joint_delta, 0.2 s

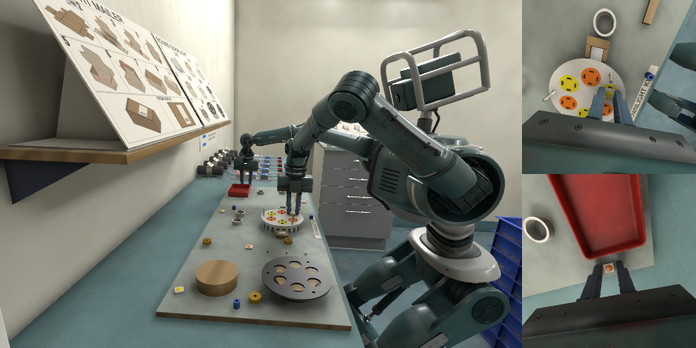R joints 105 40 -121 55 -68 80 -77, 588 -386 26, 0 -1 -100, 100 -6 0, 26. L joints 129 3 -125 100 -51 58 -17, 391 -16 54, 0 1 -100, -100 0 0, 17. Torso joints 252. Base. Camera 455 828 392, 5 -97 -25, -100 -6 3

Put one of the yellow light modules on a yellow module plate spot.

R501500500500500501500483 L499499500497500501499515 B500500500
